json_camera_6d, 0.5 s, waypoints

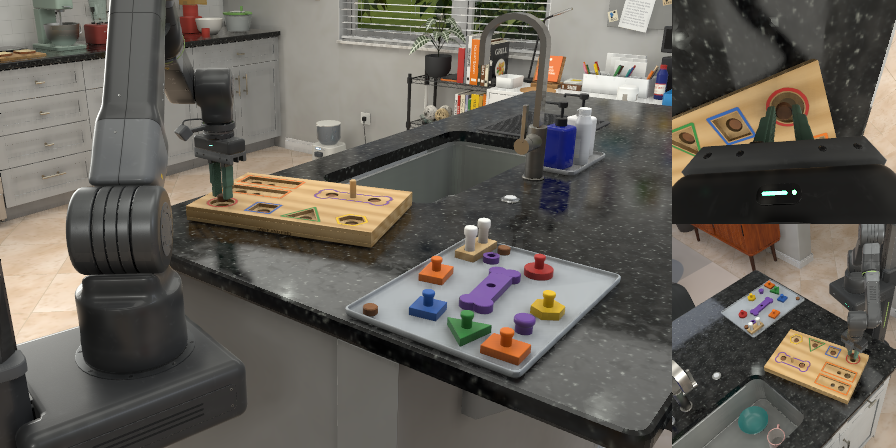R -243 -69 1525, 1 94 34, -77 -21 60, 23. Base. Camera 531, -1 -94 -35
{"arm": {"position": [-0.243, -0.069, 1.525], "rotation": [-0.633, 0.269, -0.726, -0.774, -0.213, 0.596], "gripper": 0.023}, "base": [0.000, 0.000, 0.000]}

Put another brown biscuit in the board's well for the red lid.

{"arm": {"position": [-0.246, -0.064, 1.533], "rotation": [-0.633, 0.272, -0.725, -0.775, -0.218, 0.594], "gripper": 0.019}, "base": [0.000, 0.000, 0.000]}
